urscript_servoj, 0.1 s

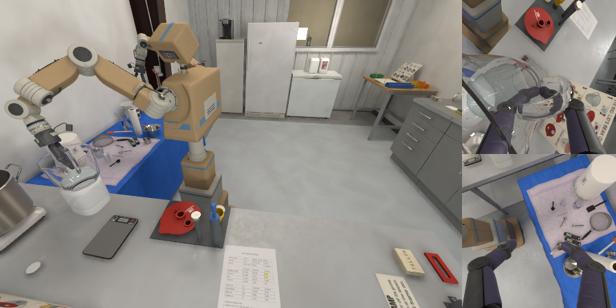R joints 122 23 -101 63 -84 37 154, 493 -186 448, 12 37 -92, 95 -32 0, 75, tips 0 -46 146, 0 45 147. L joints 133 9 121 91 27 64 106, 247 579 365, -44 7 -90, -65 66 37, 0, tips 0 7 146, 0 -8 146. Torso joints 666. Base. Camera -505 991 807, 22 -80 -56, -97 -26 -1
servoj([2.1302, 0.4074, -1.7603, 1.1011, -1.4636, 0.6395, 2.6866]) # right
rq_move(104) # right
set_thumb([0.000, -0.046, 0.146]) # right
set_index([0.000, 0.045, 0.147]) # right
servoj([2.3228, 0.1575, 2.1181, 1.5818, 0.4631, 1.1248, 1.8438]) # left
rq_move(255) # left
set_thumb([0.000, 0.007, 0.146]) # left
set_index([0.000, -0.008, 0.146]) # left
set_torso([0.666])
set_base([0.000, 0.000, 0.0000])

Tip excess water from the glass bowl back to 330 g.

servoj([2.1295, 0.4095, -1.7594, 1.1037, -1.4632, 0.6382, 2.6873]) # right
rq_move(105) # right
servoj([2.3513, 0.1710, 2.1108, 1.5947, 0.4742, 1.1121, 1.8314]) # left
set_thumb([0.000, -0.015, 0.133]) # left
set_index([0.000, 0.023, 0.125]) # left
